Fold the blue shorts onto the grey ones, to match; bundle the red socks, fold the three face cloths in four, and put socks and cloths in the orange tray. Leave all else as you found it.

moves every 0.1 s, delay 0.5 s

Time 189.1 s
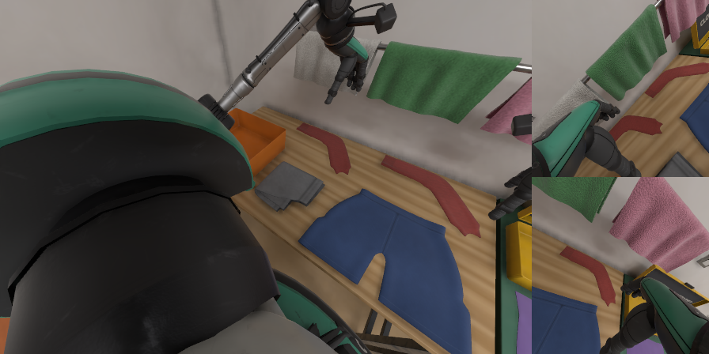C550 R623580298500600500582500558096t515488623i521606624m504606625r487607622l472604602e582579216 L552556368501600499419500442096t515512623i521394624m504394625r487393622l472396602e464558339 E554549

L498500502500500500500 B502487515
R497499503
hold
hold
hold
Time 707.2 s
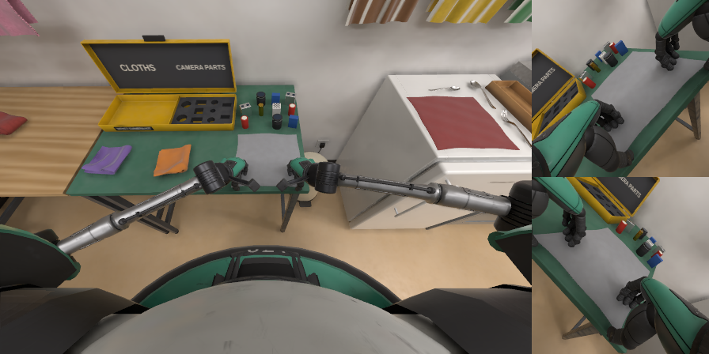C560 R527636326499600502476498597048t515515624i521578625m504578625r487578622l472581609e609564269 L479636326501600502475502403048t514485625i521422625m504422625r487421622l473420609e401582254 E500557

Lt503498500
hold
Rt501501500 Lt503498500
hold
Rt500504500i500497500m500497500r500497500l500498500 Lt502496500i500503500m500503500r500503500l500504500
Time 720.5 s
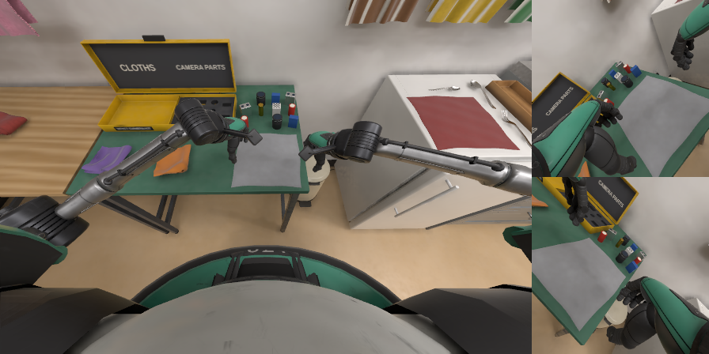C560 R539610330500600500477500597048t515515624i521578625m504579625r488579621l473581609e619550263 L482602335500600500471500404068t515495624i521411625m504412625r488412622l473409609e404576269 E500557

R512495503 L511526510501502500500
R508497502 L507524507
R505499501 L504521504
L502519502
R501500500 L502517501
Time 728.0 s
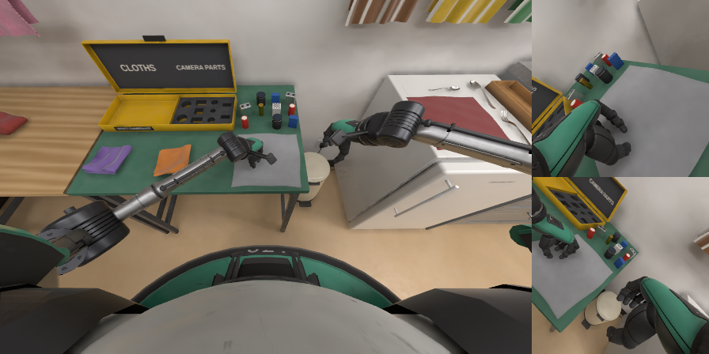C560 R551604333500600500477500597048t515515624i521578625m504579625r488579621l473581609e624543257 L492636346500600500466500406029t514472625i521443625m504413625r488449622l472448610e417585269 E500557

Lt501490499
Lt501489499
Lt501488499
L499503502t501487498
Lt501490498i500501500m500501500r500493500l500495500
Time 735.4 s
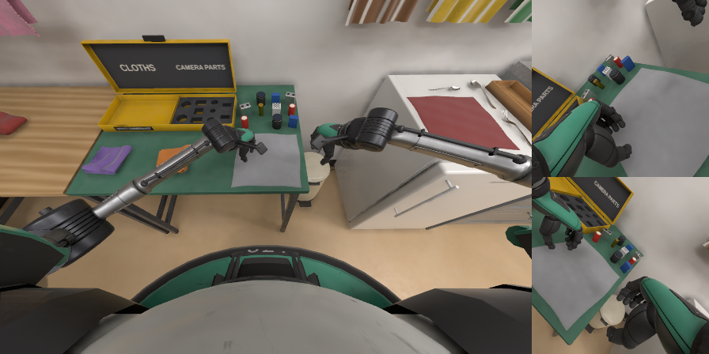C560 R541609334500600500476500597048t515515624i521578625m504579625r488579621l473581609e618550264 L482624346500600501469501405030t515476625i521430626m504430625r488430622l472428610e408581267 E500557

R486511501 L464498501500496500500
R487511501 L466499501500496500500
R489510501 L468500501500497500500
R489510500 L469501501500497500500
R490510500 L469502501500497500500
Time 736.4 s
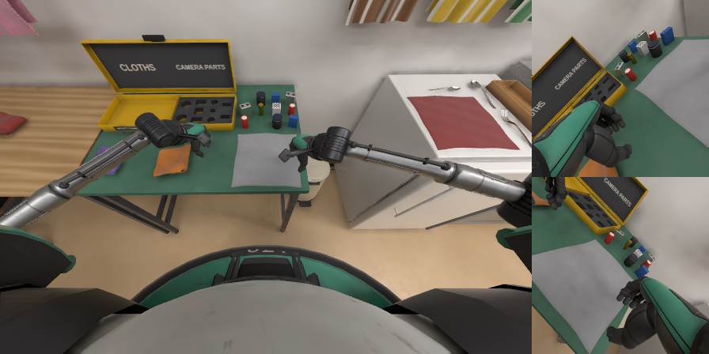C560 R526621335500600500476500597048t515515624i521578625m504579625r488579621l473581609e608561272 L445621348500600502482502402030t515476625i521430626m504430625r488430622l472428610e387567254 E500557

R493508500 L475505500500498500500
R493508500 L476505501500498500500
R494507500 L478505501500498500500
R494506500 L479505500
R496506501 L481506500500498500500
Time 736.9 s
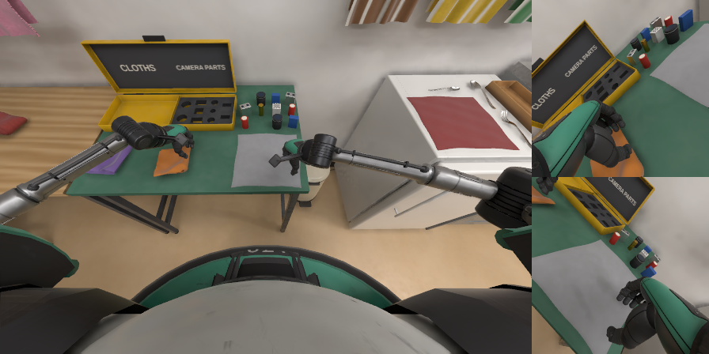C560 R522626335500600500476500597048t515515624i521578625m504579625r488579621l473581609e604564274 L429624349501600502486502401030t515476625i521430626m504430625r488430622l472428610e383562250 E500557

R497505501 L483505500
R498503500 L490503500
R499501500
L500500500
hold
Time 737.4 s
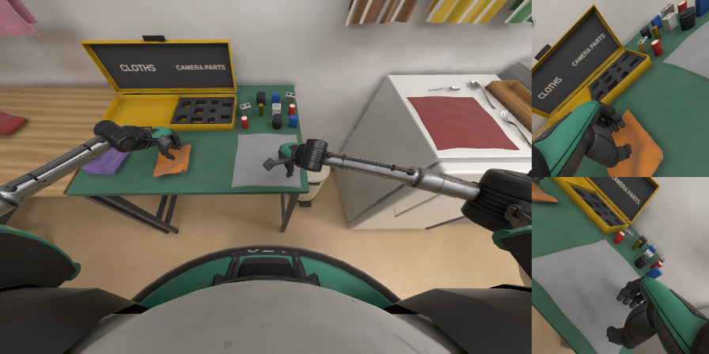C560 R518630335500600500476500597048t515515624i521578625m504579625r488579621l473581609e601567275 L417626349501600502489502401030t515476625i521430626m504430625r488430622l472428610e381559248 E500557

hold
R500501500 L500502499
R500503500 L500504499
R500505499 L500506499
R501505499 L500506500500500501500
R501505500 L500506500
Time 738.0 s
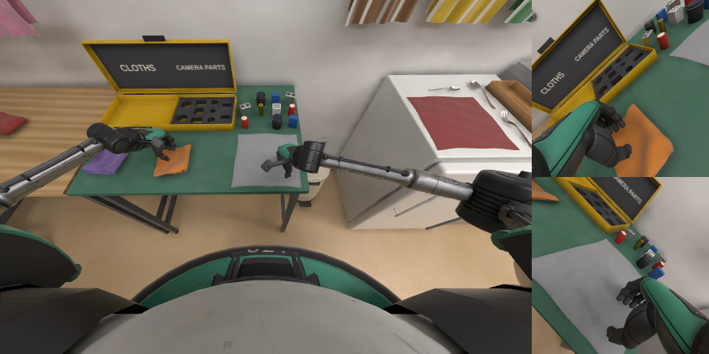C560 R517631336500600500476499597048t515515624i521578625m504579625r488579621l473581609e600568275 L414628349501600502490502400030t515476625i521430626m504430625r488430622l472428610e380558248 E500557

R500505500 L501505500
R499505500501500500500 L501505499
R500505500 L500505499
R500504499 L500505499
R500504499 L500505500
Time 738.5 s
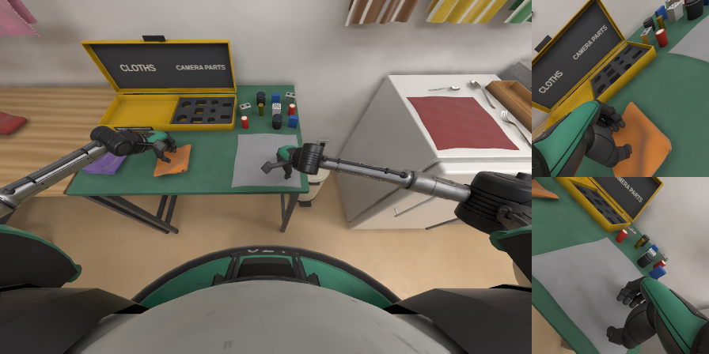C560 R518633336500600500476500597048t515515624i521578625m504579625r488579621l473581609e600568275 L414631349500600501490501400030t515476625i521430626m504430625r488430622l472428610e381559248 E500557

R500505500 L500506500
R501505500 L500505500
R501500500 L500498500
hold
R500500500
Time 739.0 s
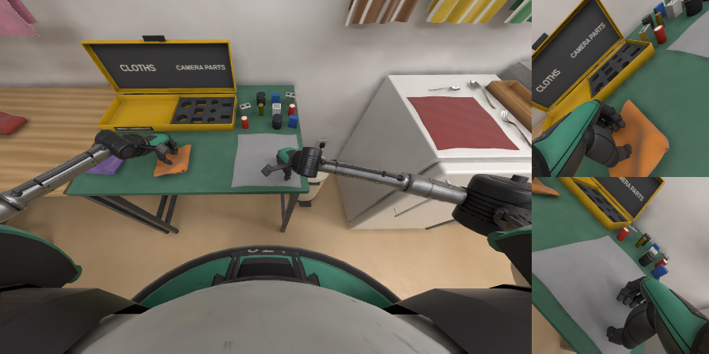C560 R518636336500600501476499597048t515515624i521578625m504579625r488579621l473581609e599569275 L414634349500600501490501400030t515476625i521430626m504430625r488430622l472428610e382561248 E500557

hold
hold
hold
hold
R500501500
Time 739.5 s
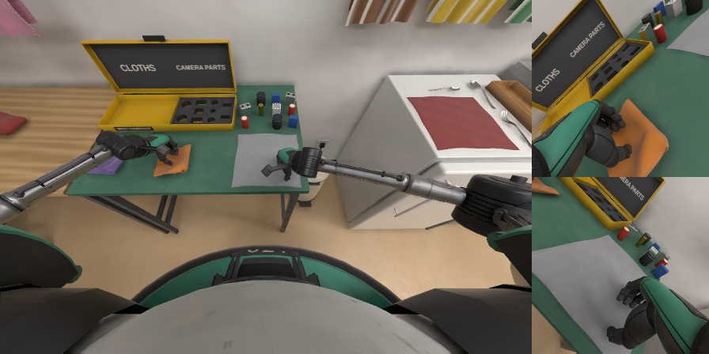C560 R518636336500600501476499597048t515515624i521578625m504579625r488579621l473581609e599570274 L414634349500600501490501400030t515476625i521430626m504430625r488430622l472428610e382561248 E500557

R500502500
R500503500
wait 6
E505497
E523487
E552470
E586450
E616433
E639420
Ri500501501 E652413
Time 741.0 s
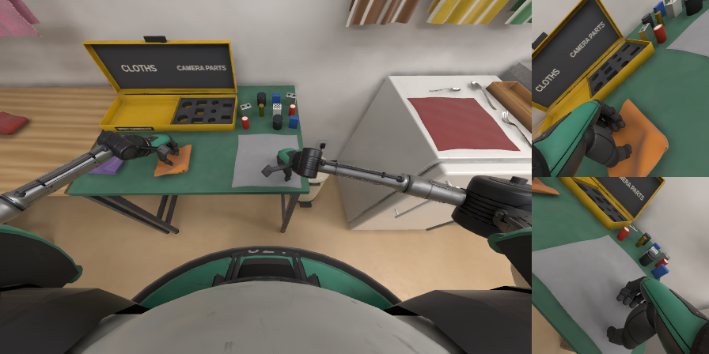C559 R520636335500600501479499598048t515515624i521578625m504579625r488579621l473581609e600570272 L417634350500600502488502401030t515476625i521430626m504430625r488430622l472428610e382561250 E501556

E654411
E645416
E626427
E598444
E563464
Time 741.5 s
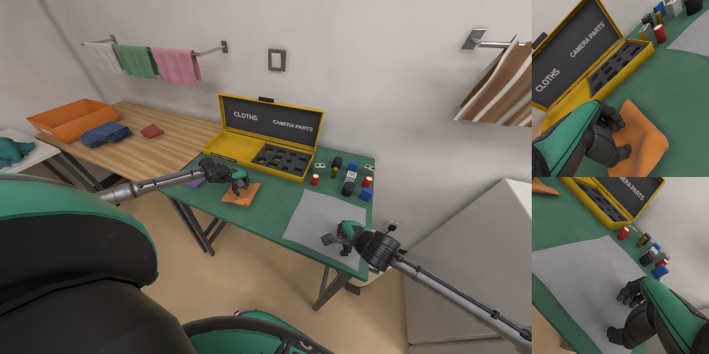C539 R575644302500600501537499593048t515515624i521578625m504579625r488579621l473581609e606577205 L497641372501600501435502424030t515476625i521430626m504430625r488430622l472428610e413569309 E535537

R500503499t500501501i500502500
hold
hold
hold
Ri500499500
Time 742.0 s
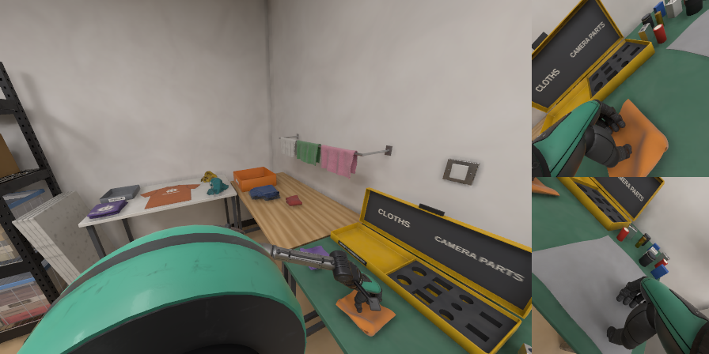C517 R605653242501600501585498553048t515515624i521577626m504579625r488579621l473581609e572587145 L584651344501600501403502478030t515476625i521430626m504430625r488430622l472428610e478578343 E572516

hold
Rt501500499
Ri500499499 E490505
E468518
E437536
E404555
Rt500501500 E376572
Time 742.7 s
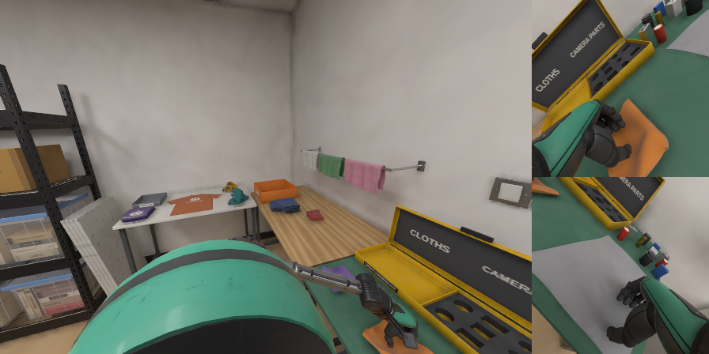C515 R605654237501600501587499549048t515515625i521579626m504579625r488579621l473581609e569587142 L589652340501600501402502482030t515476625i521430626m504430625r488430622l472428610e484579344 E575514

Rm500499500 E356583
E347589
E348588
Rm501499501 E360581
E382568
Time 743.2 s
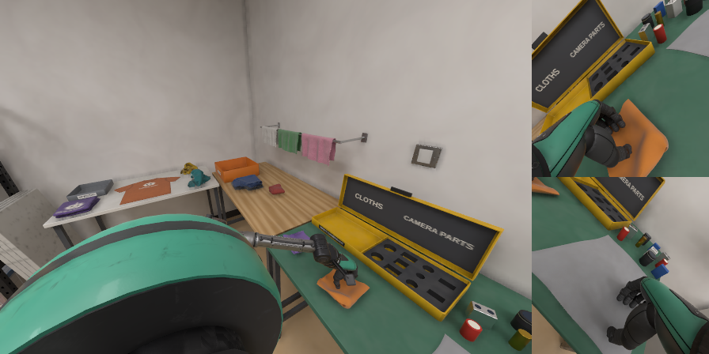C527 R595649272501600501565499576048t515515624i521578625m504579625r488579621l473581609e593582170 L545646364501600501413502450030t515476625i521430626m504430625r488430622l472428610e445574331 E555526

E412551
E447530
Rm500499500
hold
hold
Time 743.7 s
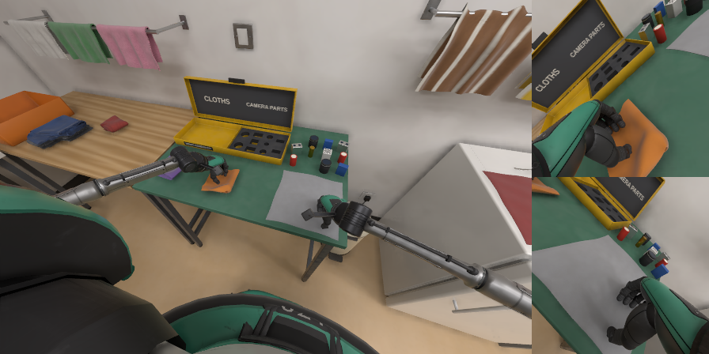C554 R536638329500600501494499600048t515515624i521578625m504578625r488579621l473581609e605572254 L437636361500600502473502404030t515476625i521430626m504430625r488430622l472428610e387563267 E511551

Rt499502500
Rt499502501
hold
L500499500t500501500i500499500m500499500r500499500l500499500
R501501500t500502500 L500496500500501500500t500507500i500493500m500493500r500493500l500493500
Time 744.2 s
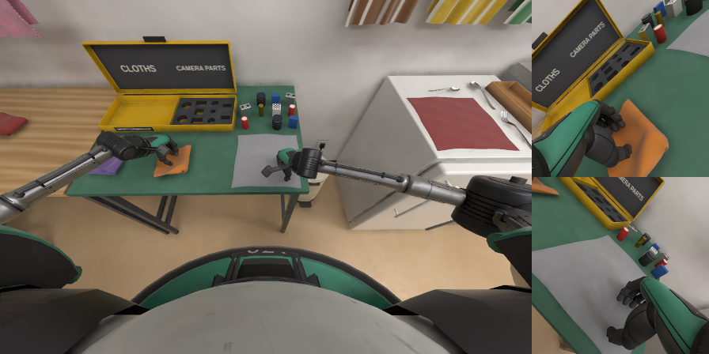C560 R517636336500600502476498597048t515515624i521578625m504578625r488579621l473581609e599570275 L414634348500600502491502400030t515476625i521430626m504430625r488430622l472428610e382561247 E500557

R501499500m500501500 L499492501499502500500t500509500i500491500m500492500r500492500l500492500
R500496500500500499500t500501500 L499489501499503500500m500493500
R500494500t500499500 L499489500499503500500
R500492500500500500500 L498489500499504500500
R500492500 L498489500500505500500
R500491500499500500500 L498491500500506500500
R500491500 L497493500500507500500
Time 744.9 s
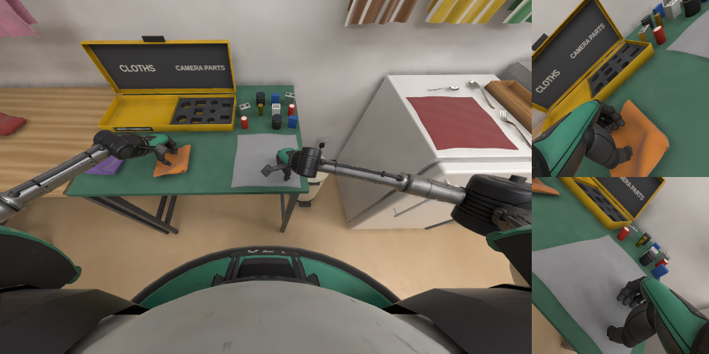C560 R517636336500600501476499597046t515517625i521578625m504578625r488579621l473581609e599569275 L413631348500600501489501401044t515482625i521423626m504424625r488423622l472421610e381559248 E500557

R500491500 L496494500499508500500
R500491500 L495494500499510500500
R500491500 L494494500500511500500
R501491500 L494495499500512500500
R502490501 L493496499500514500500
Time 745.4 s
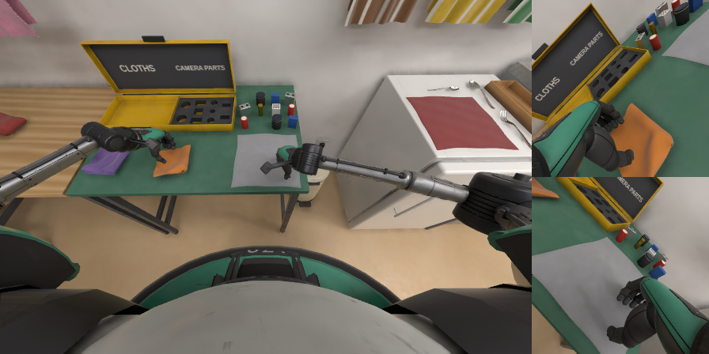C560 R517632336500600500476500597047t515516625i521578625m504578625r488579621l473581609e600568275 L412626348500600500480500402048t515485625i521421626m504422625r488422622l472420610e379555248 E500557

R502490502 L493496499500515499500
R503490502 L493496499500516500500
R505490502 L493496499500517500500
R506490503 L492496499499517500500
R506491503 L492497499499518500500
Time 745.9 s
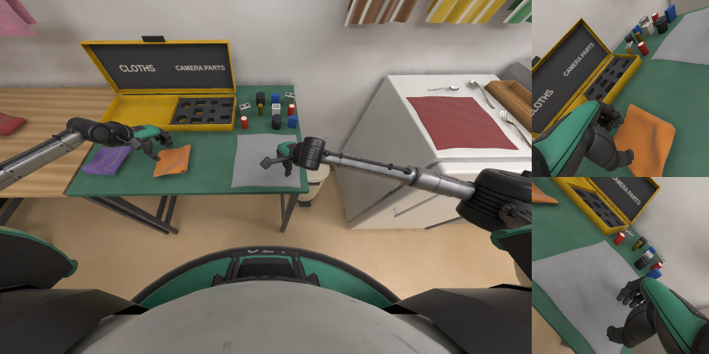C560 R518627336500600500476500597047t515516625i521578625m504578625r488579621l473581609e601567276 L410624348499600500461499408048t515485625i521421626m504422625r488422622l472420610e378553248 E500557

R506491503 L494498499500518500500
R506490503 L495499499500517500500
R506490503 L496499499500517500500
R505491503 L496500498500516500500
R505492503 L496500498500516500500
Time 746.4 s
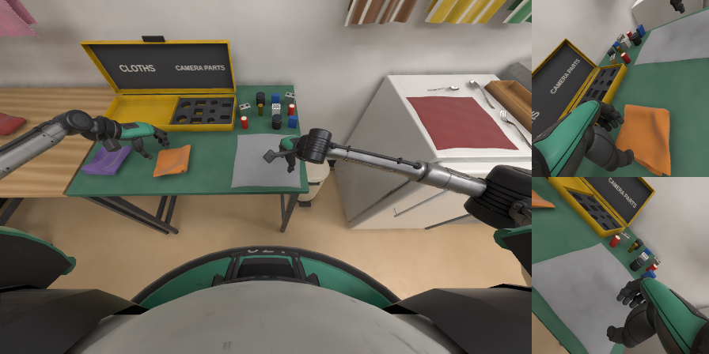C560 R520622337500600500476500597047t515516625i521578625m504578625r488579621l473581609e603564276 L406621348500600500435499424048t515485625i521421626m504422625r488422622l472420610e380555251 E500557

R505492502 L496501499499515500500
R505492502 L497502499499515500500
R505492503e503493501 L498502499500515500500
R505493503e503493502 L498502499500514500500
R504494502 L498502498500513501500
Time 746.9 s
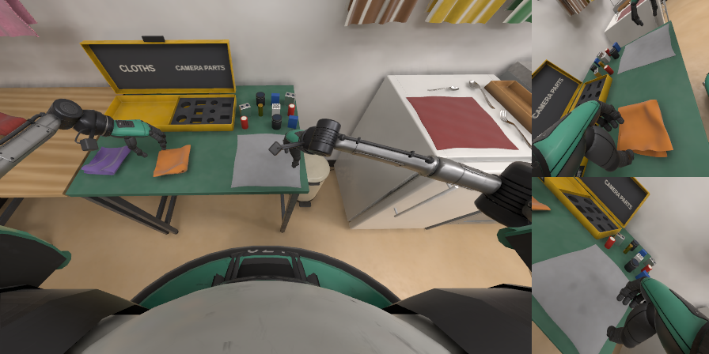C560 R523617338500600500476500597047t515516625i521578625m504578625r488579621l473581609e605562275 L403621347500600500415500448048t515485625i521421626m504422625r488422622l472420610e383558256 E500557

R504495501 L499503498499512501500
R504494502 L498502499500512500500
R504495502 L499502499500511500500
R503495502 L499502499500509500500
L500501500500505500500
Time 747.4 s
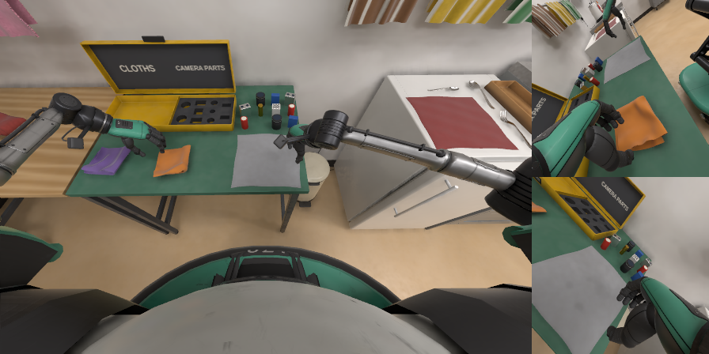C560 R525613340500600500476500597047t515516625i521578625m504578625r488579621l473581609e607559275 L402622346500600500404500473048t515485625i521421626m504422625r488422622l472420610e387560263 E500557

hold
hold
hold
hold
L503508500499500501500
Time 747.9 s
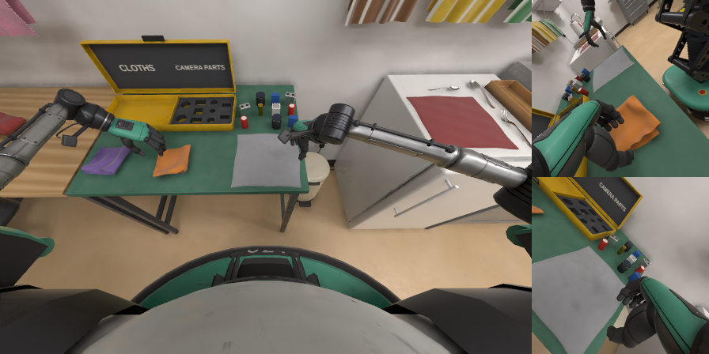C560 R527610341500600500476500597047t515516625i521578625m504578625r488579621l473581609e608557275 L401623346500600500400500492048t515485625i521421626m504422625r488422622l472420610e390561268 E500557

L507516500
L509520499500500501500
L508518499500499502500
L505511500
L502504500
hold
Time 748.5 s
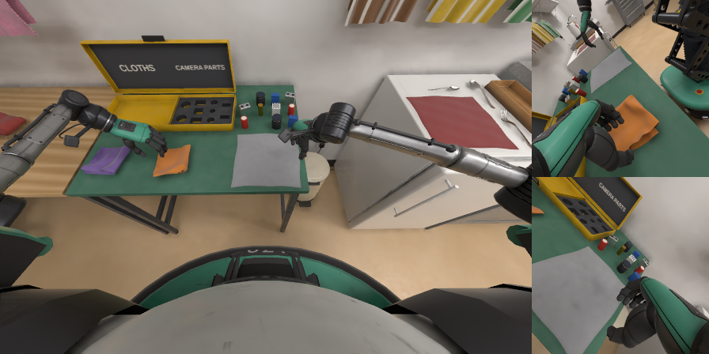C560 R527610341500600500476500597047t515516625i521578625m504578625r488579621l473581609e608557275 L403627346499600499400499493048t515485625i521421626m504422625r488422622l472420610e391562268 E500557

hold
L500500500
L500501500
L500503500
L500503500
L500503500
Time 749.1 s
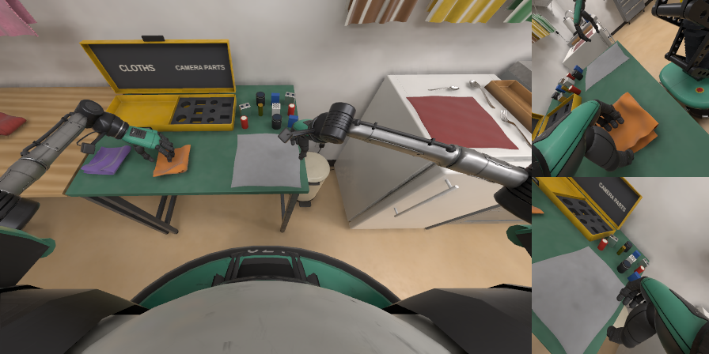C560 R527610341500600500476500597047t515516625i521578625m504578625r488579621l473581609e608557275 L405632346498600499400498492048t515485625i521421626m504422625r488422622l472420610e392564268 E500557

L500504500501500499500
L500505499
L500504499
L500504500
L500504500
L500503500
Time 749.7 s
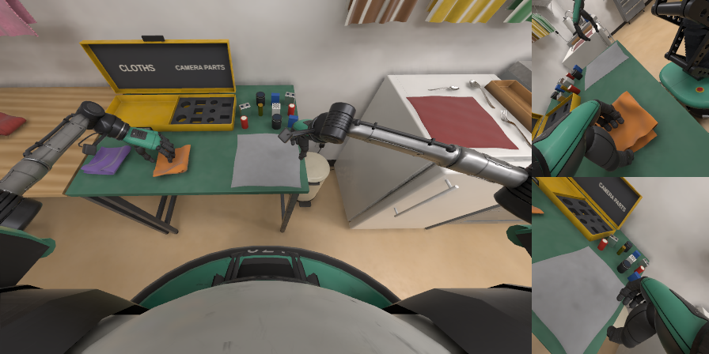C560 R527610341500600500476500597047t515516625i521578625m504578625r488579621l473581609e608557275 L405633346498600499400498492048t515485625i521421626m504422625r488422622l472420610e393565269 E500557

L500500500
hold
Li500500499
L500500500
hold
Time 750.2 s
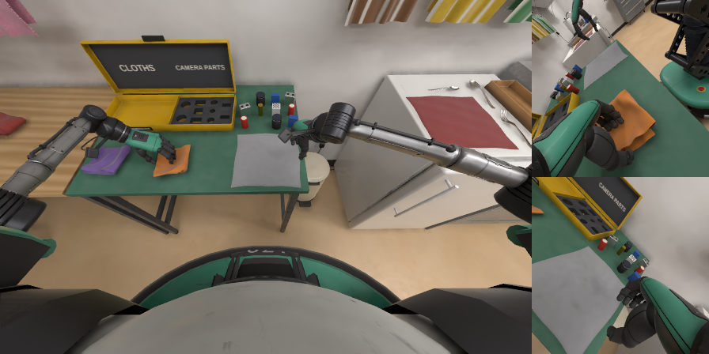C560 R527610341500600500476500597047t515516625i521578625m504578625r488579621l473581609e608557275 L405635346499600500400499492048t515485625i521422626m504422625r488422622l472420610e394565269 E500557

hold
L501499500500500504500
L501498500499500508500i500500501
L501498500499500506500
hold
Li500501500
L500500500
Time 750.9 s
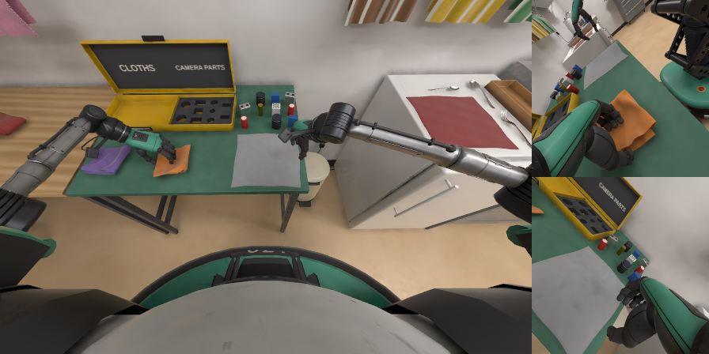C560 R527610341500600500476500597047t515516625i521578625m504578625r488579621l473581609e608557275 L405635346498600500400498492048t515485625i521422625m504422625r488422622l472420610e393565269 E500557

Lt500496500i500504500m500503500r500503500l500501500
L502500500500500501500t500494500i500506500m500505500r500505500l500503500
L503500500500500502500r500505500
L503500500t500495500i500506500m500505500r500505500l500503500
L503500500500500501500t500495500i500506500m500505500r500505500l500503500
L504500500500500501500t500495500i500506500m500505500r500506500l500503500
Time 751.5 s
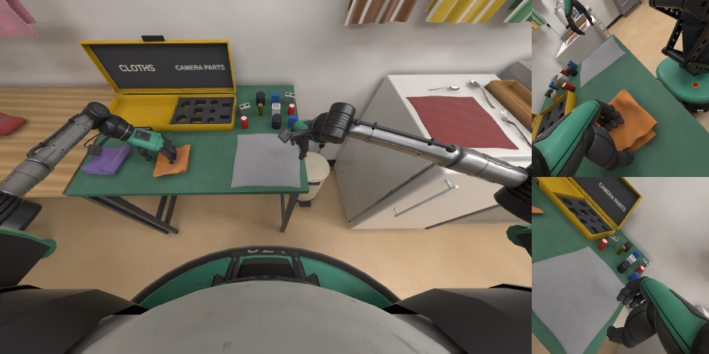C560 R527610341500600500476500597047t515516625i521578625m504578625r488579621l473581609e608557275 L405635346491600499401491492047t515484625i521422626m504422625r488422622l472420610e393564268 E500557

L504500500500500502500t500495500i500506500m500505500r500505500l500503500
L504500500t500495500i500506500m500505500r500506500l500504500
L504500500500500502500t500494500i500507500m500505500r500506500l500504500
L504500501t500494500i500507500m500505500r500506500l500504500
L504500501500500501500t500494499i500507499m500505500r500506500l500505500
